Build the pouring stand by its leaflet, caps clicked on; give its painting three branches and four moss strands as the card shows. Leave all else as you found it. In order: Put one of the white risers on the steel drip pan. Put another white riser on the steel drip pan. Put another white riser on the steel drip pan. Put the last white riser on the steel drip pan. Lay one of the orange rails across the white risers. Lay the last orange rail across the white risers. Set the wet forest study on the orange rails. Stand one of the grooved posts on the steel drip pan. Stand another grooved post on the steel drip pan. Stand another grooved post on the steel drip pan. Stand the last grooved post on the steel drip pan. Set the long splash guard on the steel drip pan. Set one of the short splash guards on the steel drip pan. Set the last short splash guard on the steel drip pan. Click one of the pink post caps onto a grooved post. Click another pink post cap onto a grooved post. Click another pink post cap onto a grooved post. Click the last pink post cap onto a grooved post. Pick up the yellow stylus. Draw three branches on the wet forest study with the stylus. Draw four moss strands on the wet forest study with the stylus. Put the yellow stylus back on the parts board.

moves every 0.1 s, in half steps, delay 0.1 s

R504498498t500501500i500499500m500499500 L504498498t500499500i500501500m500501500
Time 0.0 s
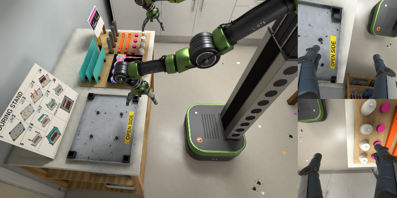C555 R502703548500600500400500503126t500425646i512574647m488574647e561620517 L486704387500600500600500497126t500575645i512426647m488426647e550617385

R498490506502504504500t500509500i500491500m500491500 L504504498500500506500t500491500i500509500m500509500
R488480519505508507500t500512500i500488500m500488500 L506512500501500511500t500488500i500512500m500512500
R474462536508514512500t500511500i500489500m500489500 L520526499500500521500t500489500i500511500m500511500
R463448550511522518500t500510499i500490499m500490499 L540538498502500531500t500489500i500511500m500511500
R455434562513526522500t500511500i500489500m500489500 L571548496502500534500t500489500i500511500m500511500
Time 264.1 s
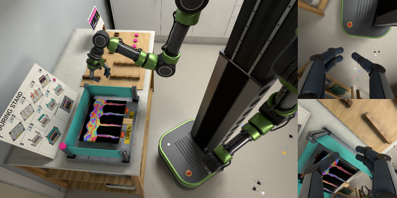C555 R431698431504600503576495565039t500471645i512528646m488528646e521674427 L581771320496600498585505552020t500519645i512482646m488482646e629667351

R543514629501510501500
R543514629500510500500
R544514628500510500500
R543514629501510499500
R544514631503510500500
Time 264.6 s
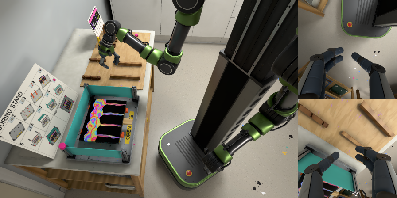C555 R440701459504600502580495560039t500471645i512528646m488528646e523674431 L581771320496600498585505552020t500519645i512482646m488482646e629667351

R543514629503508500500
R543514629501508501500
R543514629500510500500
R544514631500510500500
R546514629501510499500
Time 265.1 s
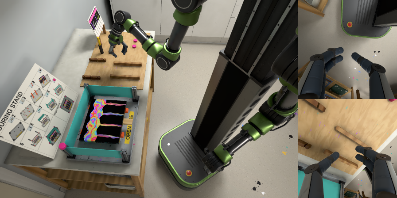C555 R449704488504600502584496554039t500471645i512528646m488528646e521673440 L581771320496600498585505552020t500519645i512482646m488482646e629667351

R544514628503508500500
R544516628503508500500
R543520629501510501500
R543524626500510500500
R543528624500510500500
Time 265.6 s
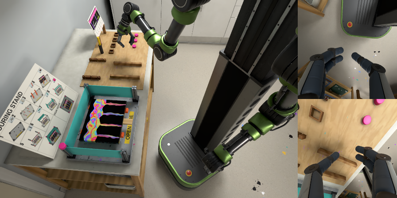C555 R458708514504600502587496548039t500471645i512528646m488528646e518669451 L581770320496600498585505552020t500519645i512482646m488482646e629667351

R538536611503508500500
R532544593503506500500
R520546558503504500500
R510540528
R503528505
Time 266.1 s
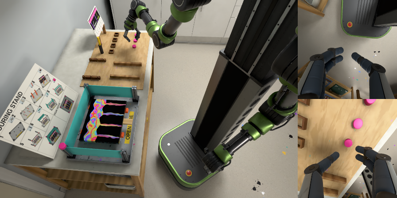C555 R465717537504600501590496543039t500471645i512528646m488528646e516662466 L581770320496600498585505552020t500519645i512482646m488482646e629667351

R501516499
R501506499
hold
hold
hold
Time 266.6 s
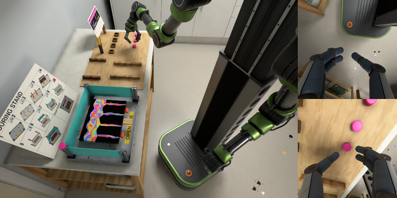C555 R465721538504600502590496543039t500471645i512528646m488528646e516662467 L581770320496600498585505552020t500519645i512482646m488482646e629667351

hold
hold
hold
R500498494
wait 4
R500512497
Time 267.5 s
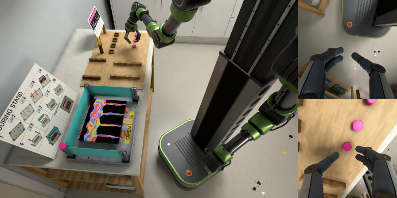C555 R465721538504600502590495543039t500471645i512528646m488528646e516662466 L581770320496600498585505552020t500519645i512482646m488482646e629667351

R500526497
R500540497
R500546497
R501542499
R503534497t500503500i500497500m500496500
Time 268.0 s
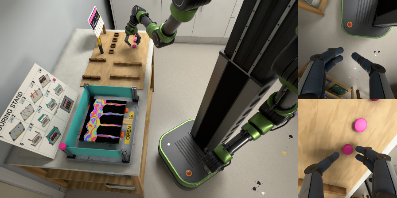C555 R465728537504600502590495543039t500471645i512528646m488528646e516662467 L581770320496600498585505552020t500519645i512482646m488482646e629667351

R501520499t500504500i500496500
R501512499t500504500m500496500
Rt500504500i500496500m500496500
Rt500504500i500496500m500496500
Rt500504500i500496500m500496500
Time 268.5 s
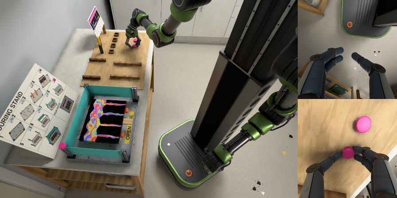C555 R465732537504600502590496543029t500477645i512523646m488522646e516662467 L581770320496600498585505552020t500519645i512482646m488482646e629667351

Rt500504500i500496500m500496500
Rt500504500i500496500m500496500
R500494497t500499500i500501500m500496500
R501476496t500505498i500496499m500496499
R501454490t500518492i500486495m500487495
R501428472500496500500t500530485i500477491m500479491
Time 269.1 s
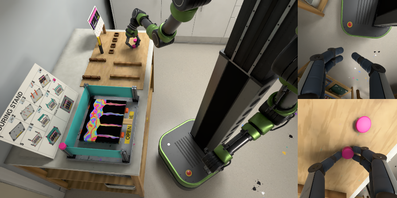C555 R465731537504600502590496543024t500478645i512521646m488519647e516662467 L581770320496600498585505552020t500519645i512482646m488482646e629667351

R501412448500492500500t500523490i500482494m500483493
R501410421500488500500t500524489i500480492m500480491
R503420398500486500500t500526487i500477490m500477490
R502436381499484499500t500529485i500474489m500475488
R502448371499484499500
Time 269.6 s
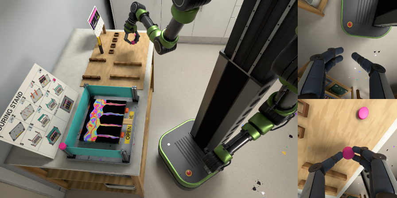C555 R465714525503600503587496548019t500482643i512520646m488518646e519668457 L581770320496600497585505552020t500519645i512482646m488482646e629667351

R504462367499482499500
R503470364499482499500i500475489
R502476362497480500500
R503480361497480500500
R503484361497480500500
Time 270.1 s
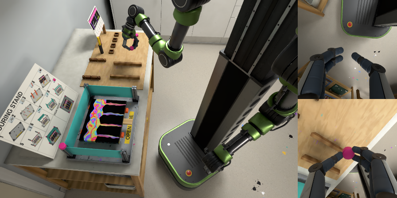C555 R465705494503600504579495561019t500482643i512519646m488518646e528674435 L581770320496600497585505552020t500519645i512482646m488482646e629667351

R503484361499482499500
R502484362499482499500
R502484362499482499500
R502484362497480500500
R502484362497480500500
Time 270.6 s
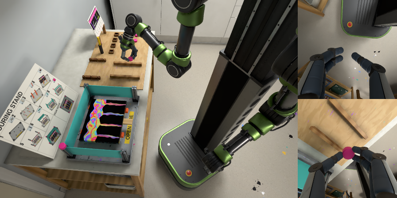C555 R466702464504600504570494571019t500482643i512519646m488518646e539676422 L581771320496600498585505552020t500519645i512482646m488482646e629667351

R502484362499480501500
R502484362499482501500
R502484362499482501500
R502484362497482500500
R502484362497480500500
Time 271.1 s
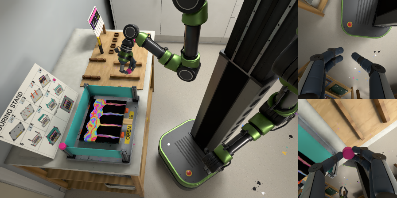C555 R466698434503600505559494581019t500482643i512519646m488518646e550675419 L581771320496600498585505552020t500519645i512482646m488482646e629667351

R502484362497480500500
R500484361497482500500
R499484363497482500500t500528486m500475488
R500484361497482500500
R500484361497480500500
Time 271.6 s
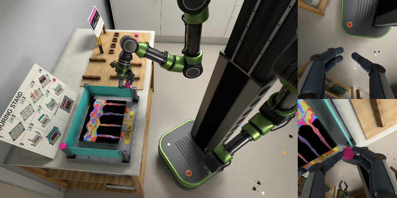C555 R467695407503600505548494588019t500482643i512519646m488518646e551675424 L581771320496600498585505552020t500519645i512482646m488482646e629667351

R500484361497480500500
R500484361497480500500
R500484361497482500500
R500484361497482500500
R500484361497482500500
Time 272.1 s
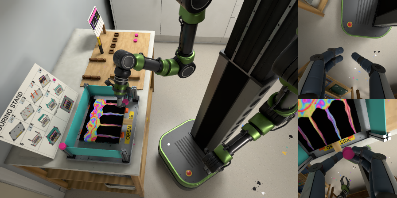C555 R467691377502600505534494594019t500482643i512519646m488518646e540676424 L581771320496600498585505552020t500519645i512482646m488482646e629667351

R500484361499480499500
R500484361500480500500
R502488360500480500500
R502492360497482500500
R501498364497482500500
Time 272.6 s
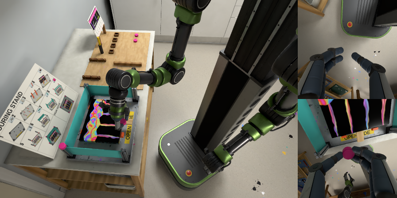C555 R467688343501600506519494598019t500482643i512519646m488518646e522673408 L581771320496600498585505552020t500519645i512482646m488482646e629667351

R501508378497484500500
R501518399497486500500
R502528435497490500500
R501532466
R501532490
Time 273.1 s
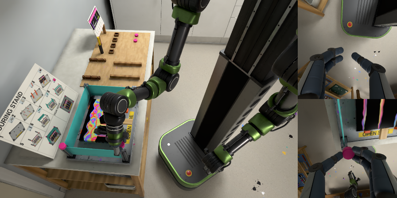C555 R467691322501600506509494599019t500482643i512519646m488518646e517670398 L581771320496600498585504552020t500519645i512482646m488482646e629667351

R501526499
R500516503
R500508500
hold
R501500501t500527487i500474488
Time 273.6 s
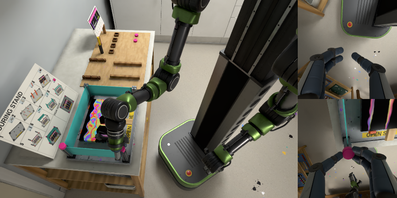C555 R467696320501600505508495600019t500482643i512519646m488518646e518670398 L581771320496600498585505552020t500519645i512482646m488482646e629667351

hold
hold
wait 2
R502500504
hold
hold
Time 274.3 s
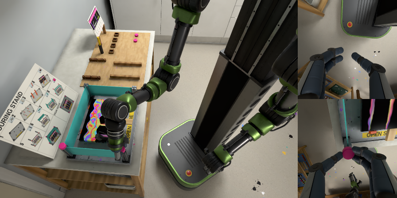C555 R467696320501600505508495600019t500482644i512519646m488517646e518670398 L581771320496600498585504552020t500519645i512482646m488482646e629667351

R502498504
hold
hold
R504500501503500500500
R507502501504500501500
R506506500504500501500
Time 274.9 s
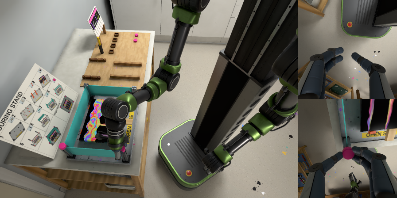C555 R468696321501600506508494600019t500482644i512519646m488517646e518670398 L581771320496600498585504552020t500519645i512482646m488482646e629667351

R504510501
R501512501
R503512503
R500512503
R501514501
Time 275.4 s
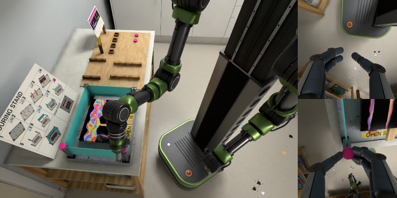C555 R468699321500600507508493599019t500482644i512519646m488517646e519671399 L581771320496600498585504552020t500519645i512482646m488482646e629667351

R501516501
R503520503
R503520503
R502522504
R502522504
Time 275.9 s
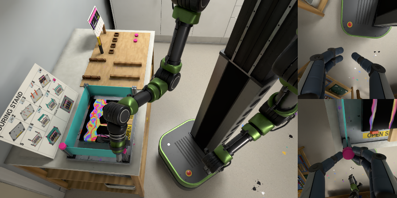C555 R468701320500600507508493599019t500482644i512519645m488517645e519671399 L581771320496600498585505552020t500519645i512482646m488482646e629667351

hold
R500510503t500529484i500476490m500477490
R502500504
R500492503
R500486503
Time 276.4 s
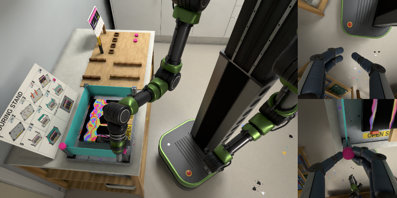C555 R468701320500600507508493599019t500482643i512519645m488518645e519671399 L581771320496600498585505552020t500519645i512482646m488482646e629667351

R501484501
hold
hold
hold
hold
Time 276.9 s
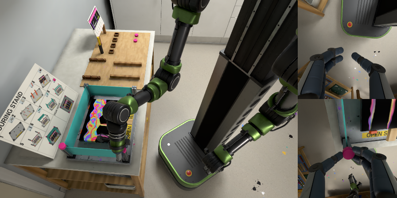C555 R468700321500600507508493599019t500483643i512520646m488518646e519671399 L581771320496600498585505552020t500519645i512482646m488482646e629667351

R501504501
R501510501t500522490i500481493m500481493
Rt500508497i500493498m500493498
Rt500499500i500501500m500501500
Rt500498500i500502500m500502500
Rt500497500i500503500m500503500
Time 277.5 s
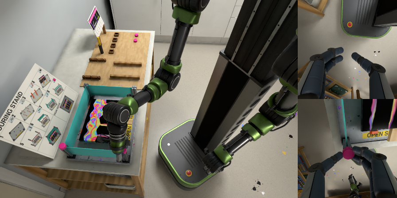C555 R468701320500600507508493599021t500481644i512521646m488519646e519671399 L581771320496600498585505552020t500519645i512482646m488482646e629667351

Rt500497500i500504500m500504500
Rt500493501i500506500m500507500
Rt500493501
Ri500503500
Rt500497501
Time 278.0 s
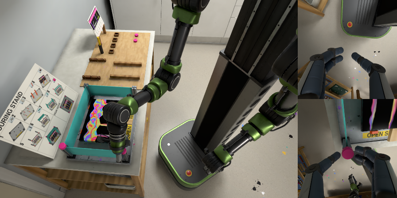C555 R468701320500600507508493599037t500473645i512528646m488527646e519671399 L581771320496600498585504552020t500519645i512482646m488482646e629667351

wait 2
R500496503
R502478504
R506458508497500503500
R521440527491500508500
R535438545482500514500
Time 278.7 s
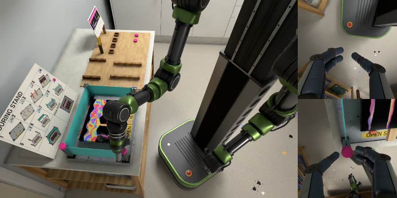C555 R468697321499600506508494599039t500471645i512528646m488527646e520671400 L581771320496600498585504552020t500519645i512482646m488482646e629667351

R543450554480500514500
R538466550481500512500
R525482533488500508500
R511494515
R503500505499500501500
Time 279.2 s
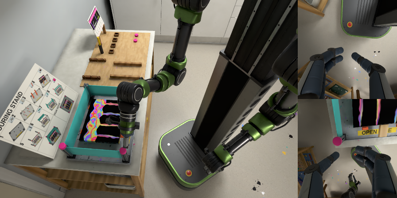C555 R475688330490599493508507599039t500471645i512528646m488527646e528675412 L581771320496600498585505552020t500519645i512482646m488482646e629667351

hold
hold
R501498501 B500499499
B495492494
B488480484
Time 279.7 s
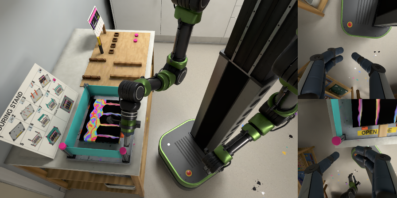C555 R475688330490599493508508599039t500471645i512528646m488527646e529675412 L581771320496600498585504552020t500519645i512482646m488482646e629667351

B480467473
B474457465
B471453463
B473456465
B478465471
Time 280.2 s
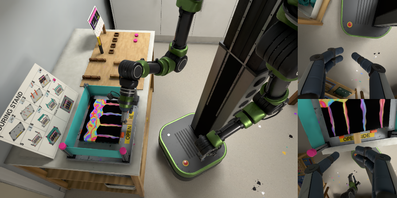C555 R471688362490599494518508598039t500471645i512528646m488527646e532675438 L575770341496600498590505544020t500519645i512482646m488482646e626666367

B486477480
hold
hold
hold
hold
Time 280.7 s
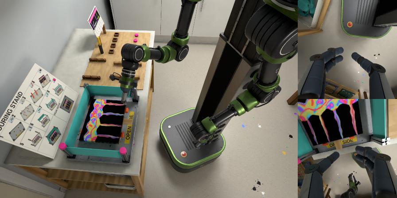C555 R470688381489599495524508597039t500471645i512528646m488528646e535675453 L572770354496600498592505538020t500519645i512482646m488482646e624667377

hold
hold
hold
hold
R500500497
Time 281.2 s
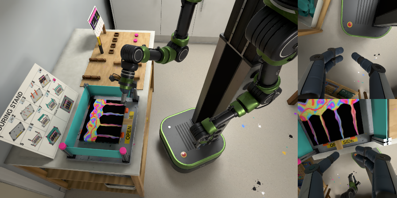C555 R469688381489599495524508597039t500471645i512528646m488528646e535675453 L572770354496600498592505538020t500519645i512482646m488482646e624667377

hold
hold
hold
R502498507
R501502523500506500500
